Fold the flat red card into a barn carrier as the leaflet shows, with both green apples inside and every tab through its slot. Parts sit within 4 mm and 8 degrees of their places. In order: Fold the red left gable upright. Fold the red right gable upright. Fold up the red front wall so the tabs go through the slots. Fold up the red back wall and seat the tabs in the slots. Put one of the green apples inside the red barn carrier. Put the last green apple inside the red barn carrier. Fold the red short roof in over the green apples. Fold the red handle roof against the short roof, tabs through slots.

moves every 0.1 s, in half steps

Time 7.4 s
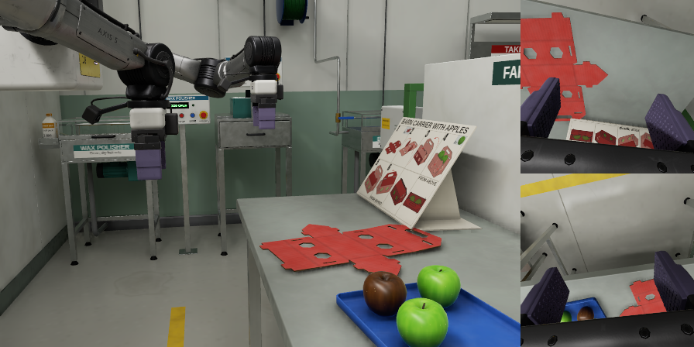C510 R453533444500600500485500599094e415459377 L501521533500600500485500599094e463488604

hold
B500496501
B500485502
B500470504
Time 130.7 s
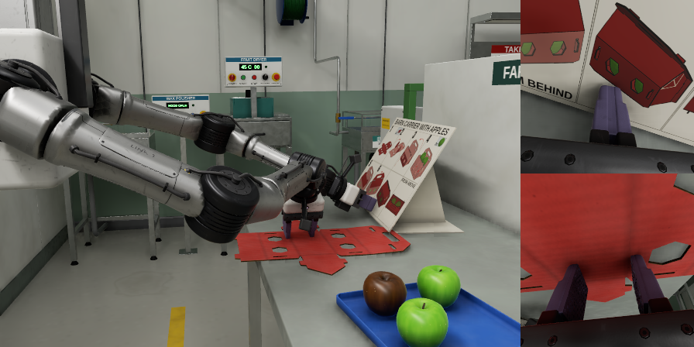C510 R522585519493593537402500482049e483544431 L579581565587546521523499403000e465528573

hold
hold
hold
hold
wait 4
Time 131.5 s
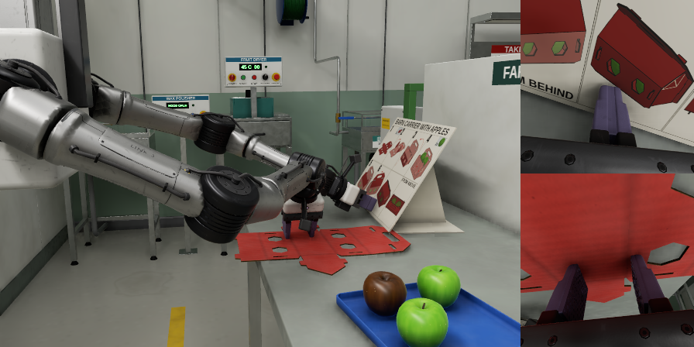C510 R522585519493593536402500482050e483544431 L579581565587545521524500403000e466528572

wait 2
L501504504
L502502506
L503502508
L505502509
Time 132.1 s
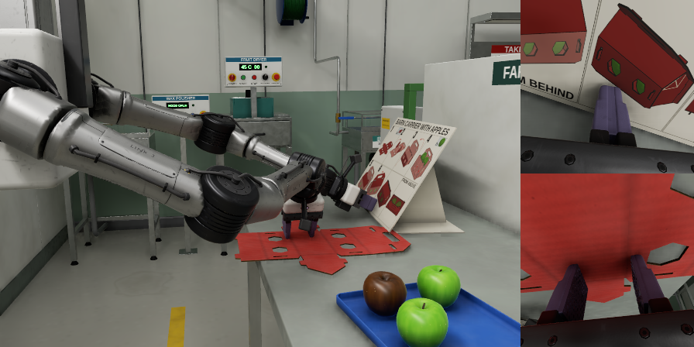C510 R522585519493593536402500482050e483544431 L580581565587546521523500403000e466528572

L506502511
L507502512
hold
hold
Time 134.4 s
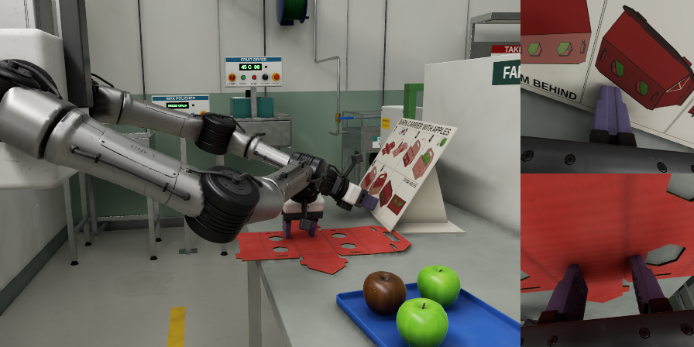C510 R522585519493593536402500482050e483544431 L581581566587545521524500403000e466528571

L501502507
L503504508
L505502509
L506502511
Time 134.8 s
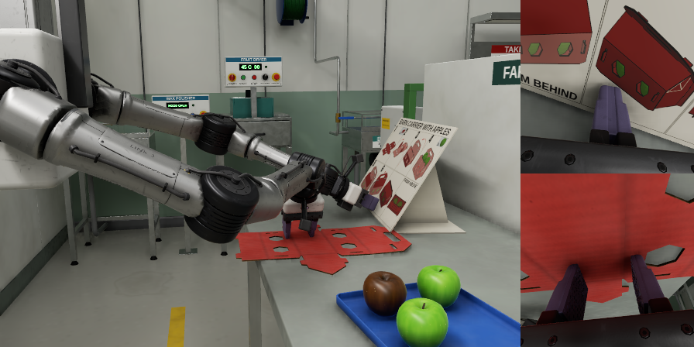C510 R522585519493593537402500482050e483544431 L581581567587546521523499403000e467528570

hold
L504502512
L503502510
hold
hold
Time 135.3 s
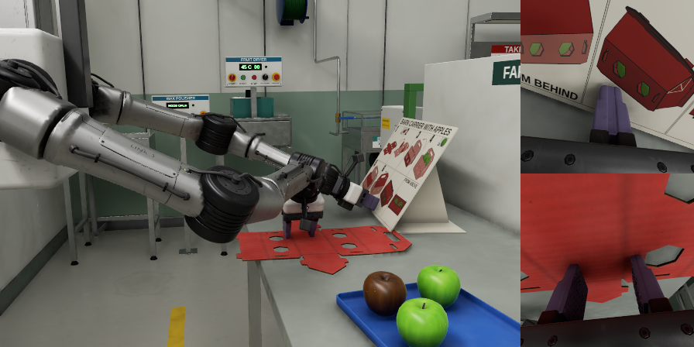C510 R522585519493593537402500482049e483544431 L582580567587546520523499403000e467528569

hold
hold
hold
hold
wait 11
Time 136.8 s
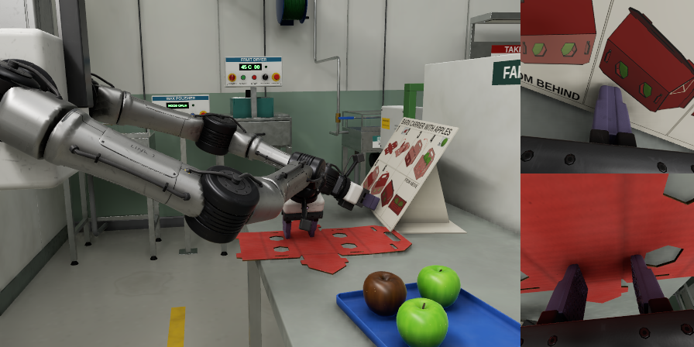C510 R522585519493593536402500482050e483544431 L582580568587545521524500403000e467528569

L501504507
hold
L502502509
L505504509
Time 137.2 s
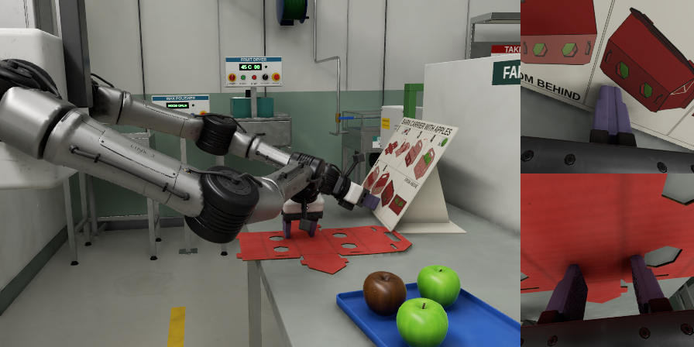C510 R522585519493593537402500482050e483544431 L582581568587546521523499403000e467528568

L506504511
L506502511
L504502512
hold
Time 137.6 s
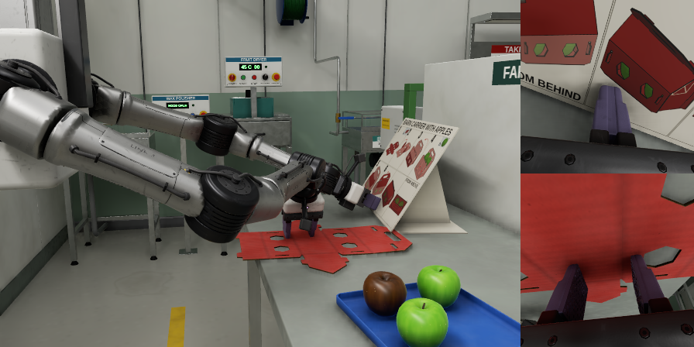C510 R522585519493593537402500481050e483544431 L583581568586546520523499403000e467528567

hold
hold
hold
hold
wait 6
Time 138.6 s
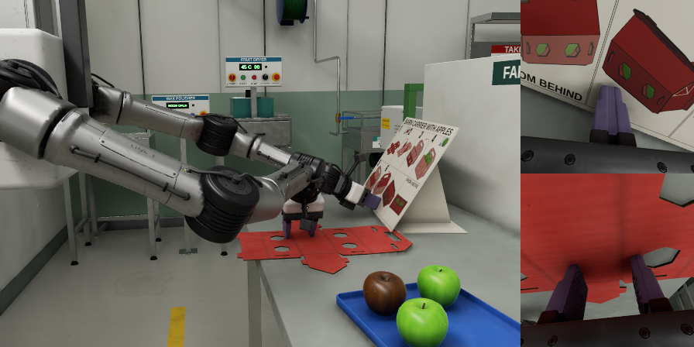C510 R522585519493593537402500481050e483544431 L583580569587545521523499403000e468528567

hold
hold
hold
hold
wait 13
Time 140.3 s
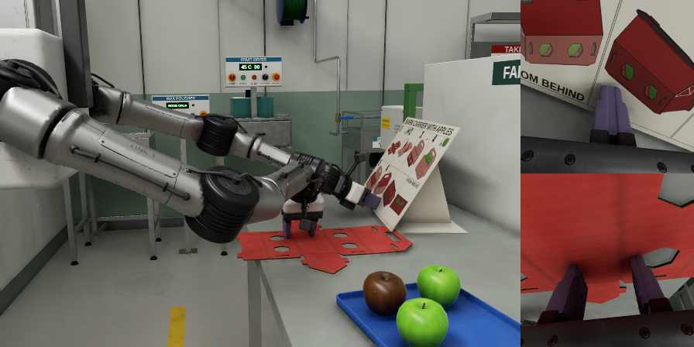C510 R522585519493593536402500482050e483544431 L583580569587545521524500403000e468528567

hold
hold
hold
hold
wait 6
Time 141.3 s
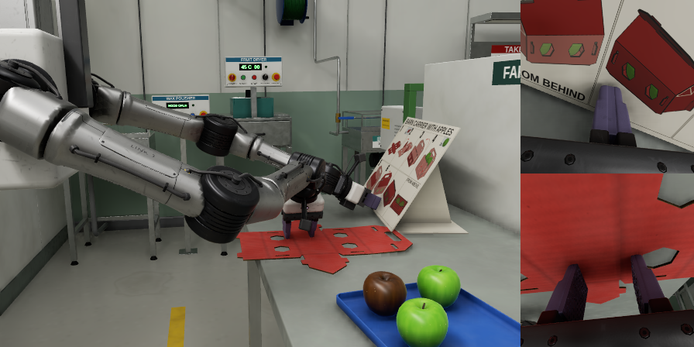C510 R522585519493593536402500482050e483544431 L583580569587545521524500403000e468528566

hold
hold
hold
hold
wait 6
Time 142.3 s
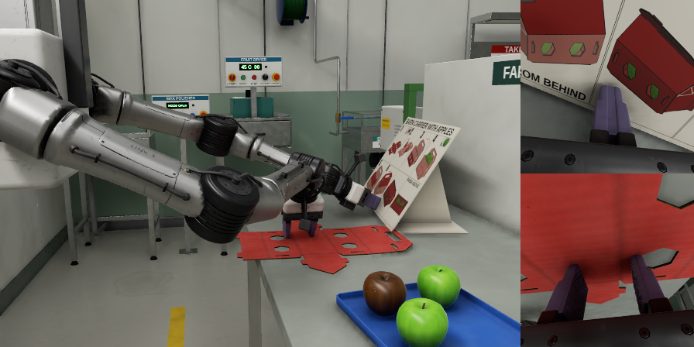C510 R522585519493593536402500482050e483544431 L583581569587545521524500403000e468529566

hold
hold
hold
hold
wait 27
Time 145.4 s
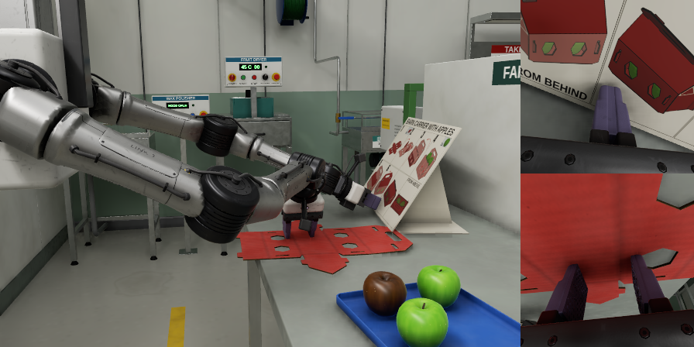C510 R522585519493593536402500482050e483544431 L583581569587545521524500403000e468529566

hold
hold
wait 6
L492500499
R491524502 L483496495
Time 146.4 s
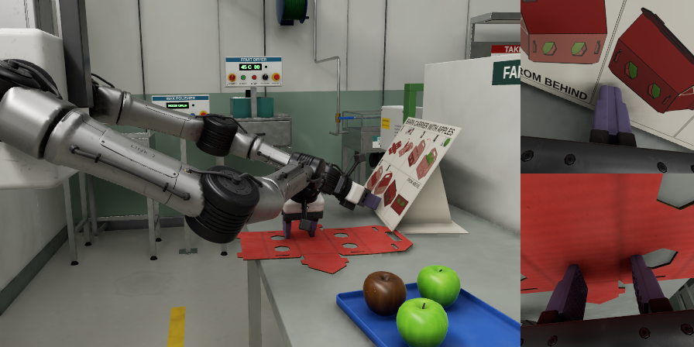C510 R522585519493593536402500482050e483544431 L583581569587545521524500403000e467528567

R491520502 L477492477500504500500
R491510502 L478490456500510500500
R486490501 L485492436500514500500
R477472500500502500538 L492496422500516500500
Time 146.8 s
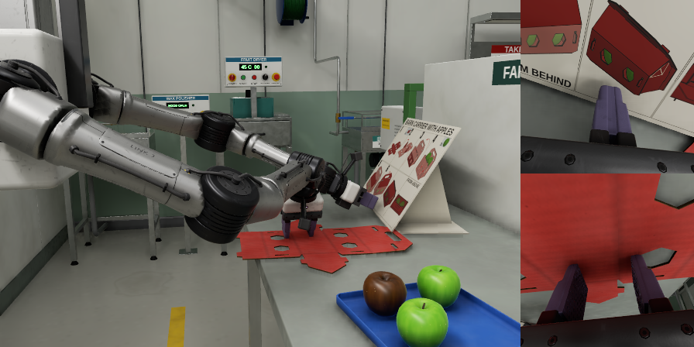C510 R520585519493593536402500482050e483545431 L579578561588545516518500402000e466526573

R460470498497504500500 L498498413500518500500
R442484497492506499500 L502496415500518500500
R426500497489506499500 L500498419500518500500
R420506499490506500500 L497500418500518500500
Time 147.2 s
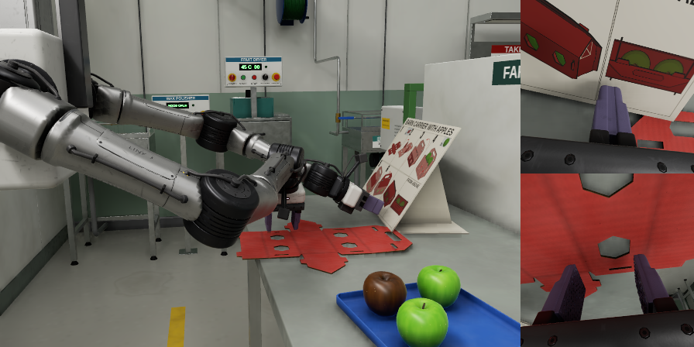C510 R511581518495594532401500485055e483546427 L579577545589545506507500400000e468526569

R425508498490506500500 L498498417500518500500
R438510498492506499500 L501498418500518500500
R462512500494504499500 L507500431500516500500
R484514500 L512506450500512500500
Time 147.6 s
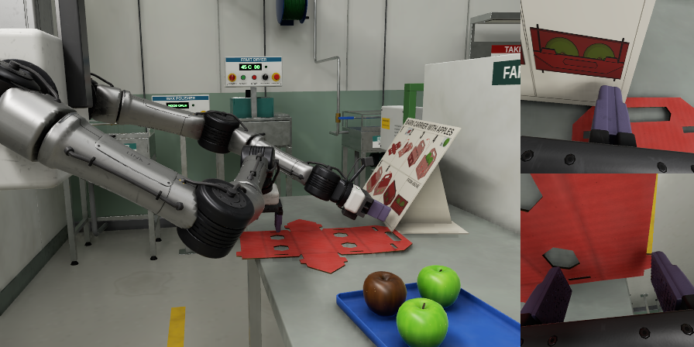C510 R496583518498596526401500490088e481549426 L579577526589545493492500400000e470526562

L515506473
L513506490
L509504498
hold
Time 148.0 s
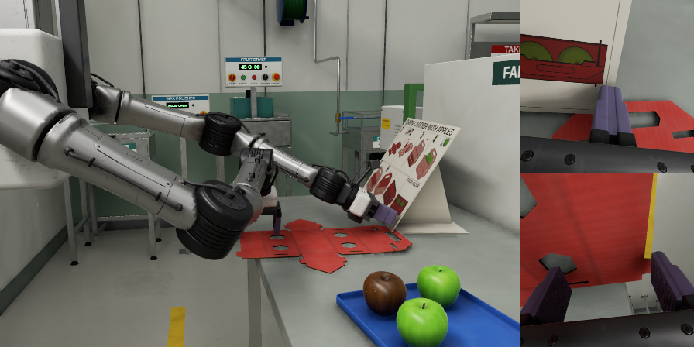C510 R496584518497597526401500490088e481549426 L582578522589545491490500400000e471527556

hold
R500502500
hold
hold
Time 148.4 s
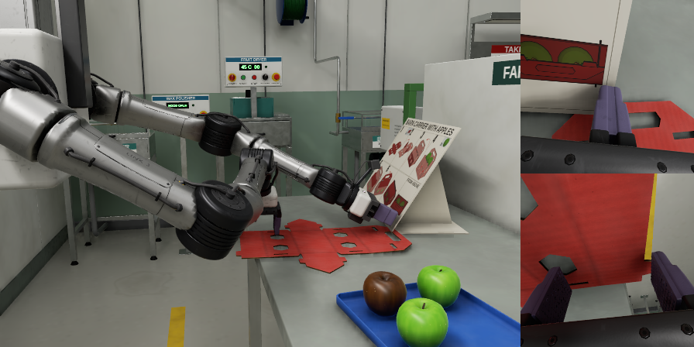C510 R496584518497597526401500490088e481550426 L582579523589545491490500400000e471527556

hold
hold
hold
hold
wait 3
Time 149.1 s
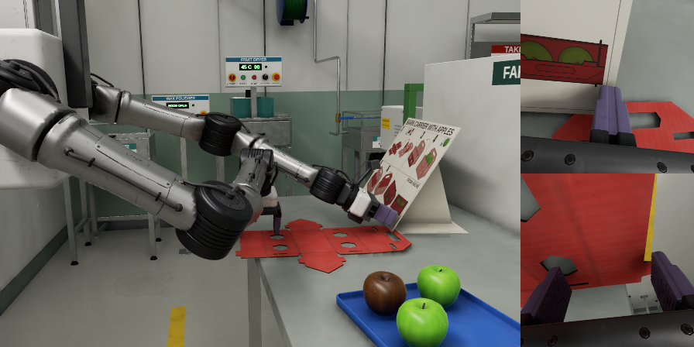C510 R496584518497597526401500490088e481550426 L582579523589545491490500400000e471527556

hold
hold
hold
hold
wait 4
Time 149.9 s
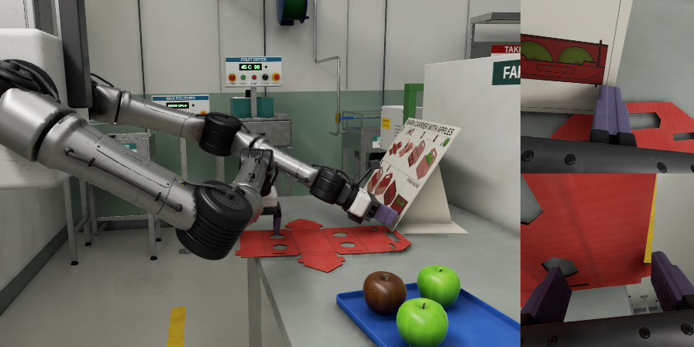C510 R496584518497597526401500490088e481550426 L582579523589545491490500400000e471527556

hold
hold
hold
hold
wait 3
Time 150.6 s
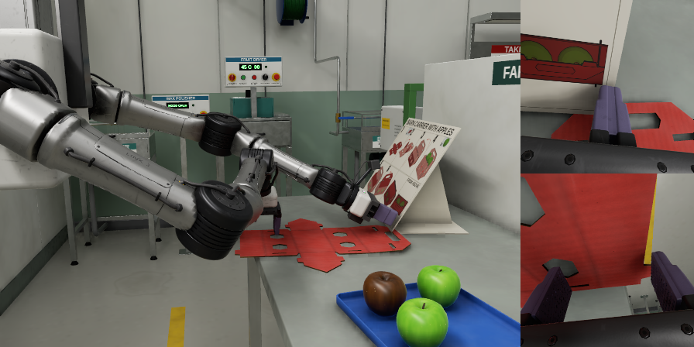C510 R496584518497597526401500490088e481550426 L582579523589545491490500400000e471527556

hold
hold
hold
hold
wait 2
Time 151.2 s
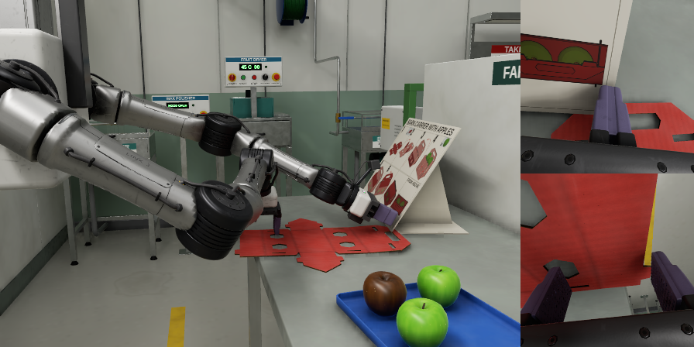C510 R496584518497597526401500490088e481550426 L582579523589545491490500400000e471527556

hold
hold
hold
hold
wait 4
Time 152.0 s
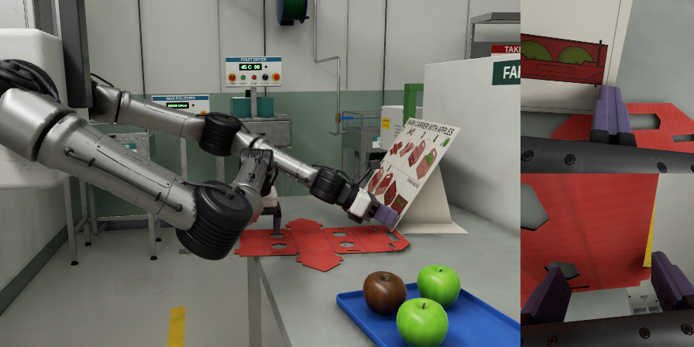C510 R496584518497597526401500490088e481550426 L582579523589545491490500400000e471527556

hold
hold
hold
hold
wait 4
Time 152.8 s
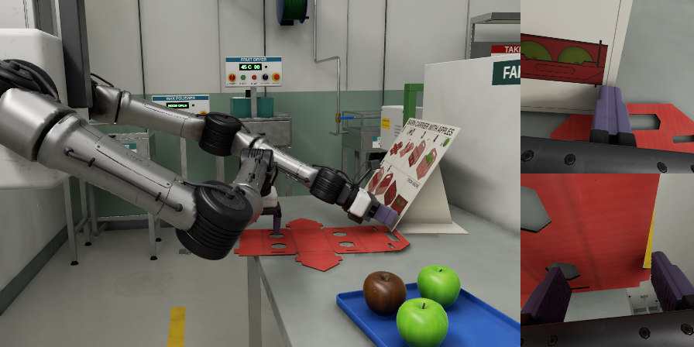C510 R496584518497597526401500490088e481550426 L582579523589545491490500400000e471527556

hold
hold
hold
hold
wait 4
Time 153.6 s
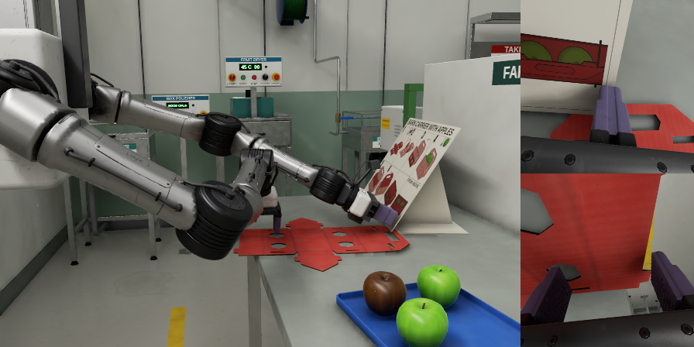C510 R496584518497597526401500490088e481550426 L582579523589545491490500400000e471527556

hold
hold
hold
hold
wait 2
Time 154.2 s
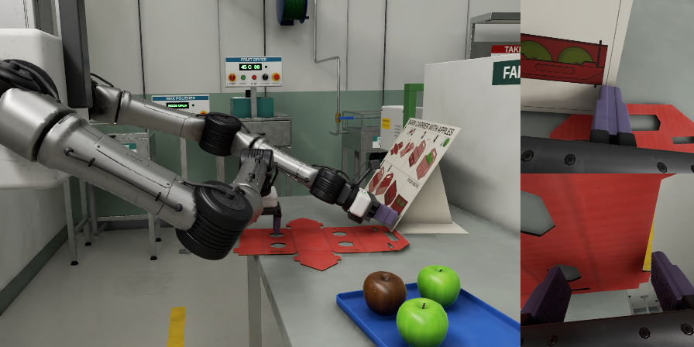C510 R496584518497597526401500490088e481550426 L582579523589545491490500400000e471527556

hold
hold
hold
hold
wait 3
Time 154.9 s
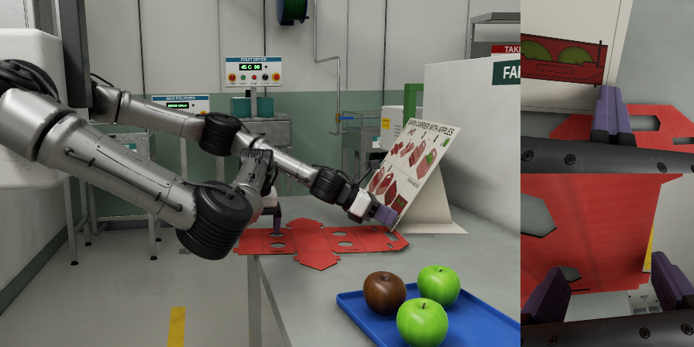C510 R496584518497597526401500490088e481550426 L582579523589545491490500400000e471527556

hold
hold
hold
R499500506500502500500 L501502502
R500502513500506500500e504494512 L502502503
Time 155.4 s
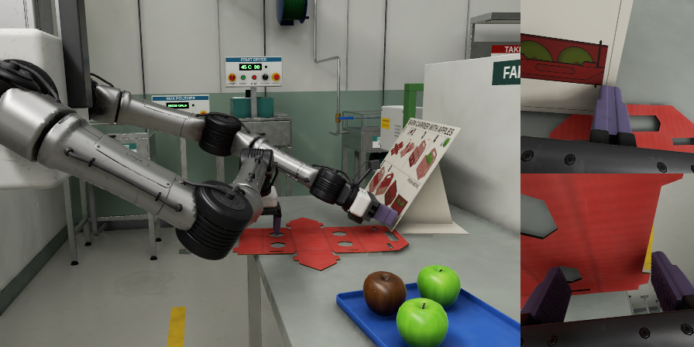C510 R496584518497597526400500490088e481550427 L582579523589545491490500400000e471527556

R499506524500508500500 L505504503
R499508528500510500500 L508502504
R497512522500508500500 L505502503
R498516514 L502502503
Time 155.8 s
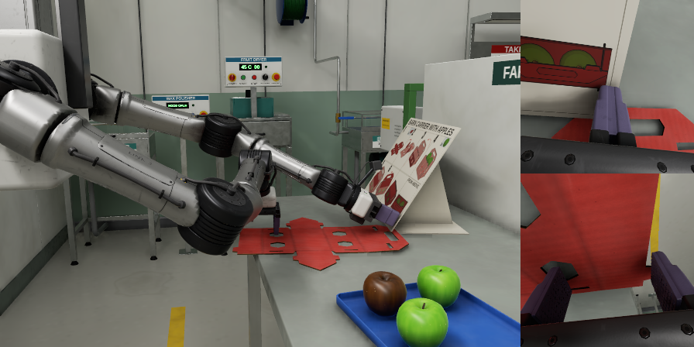C510 R495586523499597526400500497088e481549431 L583579524589545491490500400000e472527554

R499514506500502500500
R501508502
hold
R500508500
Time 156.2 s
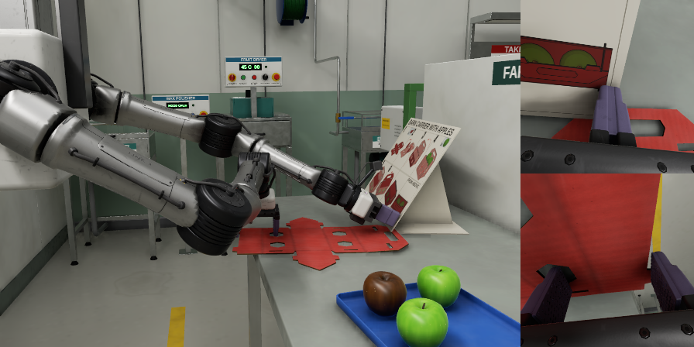C510 R495587524500597526400501498087e480550432 L584579523589545491490500400000e472527554

hold
hold
hold
hold
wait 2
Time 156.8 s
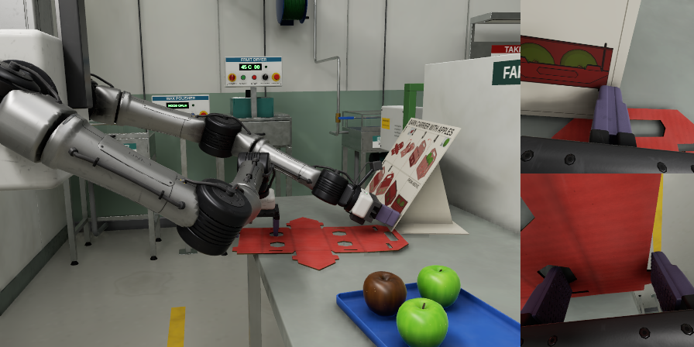C510 R495587524500597526400501498087e480550432 L584579523589545491490500400000e472527554

L500500500
hold
hold
hold
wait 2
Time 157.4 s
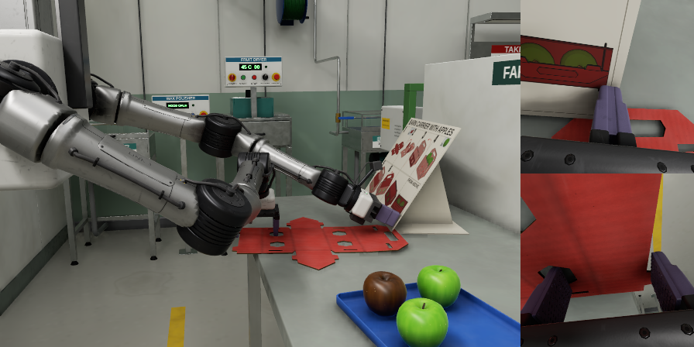C510 R495587524500597526400501498087e480550432 L584579523589545491490500400000e472528554

hold
hold
hold
hold
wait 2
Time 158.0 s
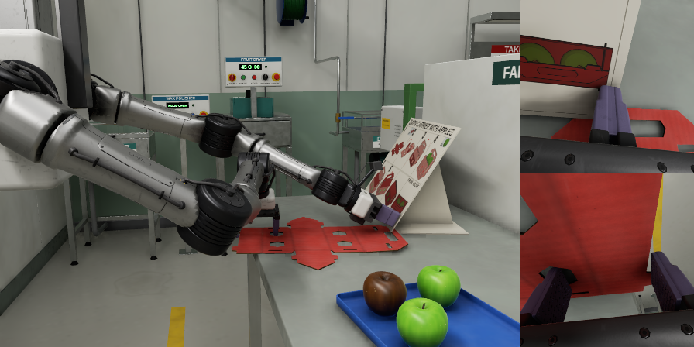C510 R495587524500597526400501498087e480550432 L584579523589545491490500400000e472528554

hold
hold
hold
hold
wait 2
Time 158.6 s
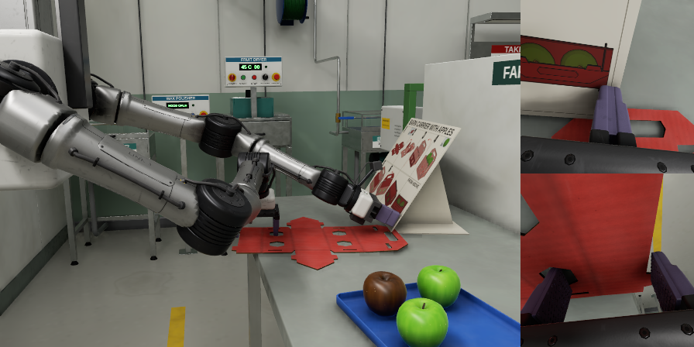C510 R495587524500597526400501498087e480550432 L584579523589545491490500400000e472528554

hold
hold
hold
hold
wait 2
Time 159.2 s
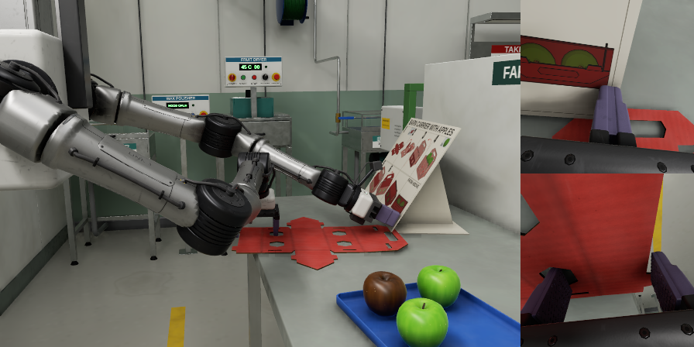C510 R495587524500597526400501498087e480550432 L584579523589545491490500400000e472527554

hold
hold
hold
hold
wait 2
